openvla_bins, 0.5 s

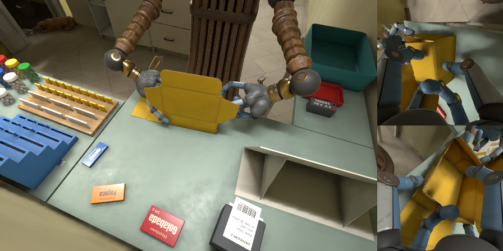R -60 -104 830, 79 52 32, -31 79 -52, 148, tips 0 -63 176, 90 0 179, -1 105 178, 26 0 113. L 145 -61 760, -74 24 63, 63 -10 77, 65, tips 0 22 179, 62 0 178, 0 -63 179, 26 0 113. Base. Camera 1463, 1 -58 -82

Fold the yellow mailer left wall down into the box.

128 128 128 128 128 128 173 128 130 128 128 128 128 130 121 131 128 128 128 126 128 130 125 139 118 85 128 128 128 124 131 129 128 128 128 128 128 128 128 128 128
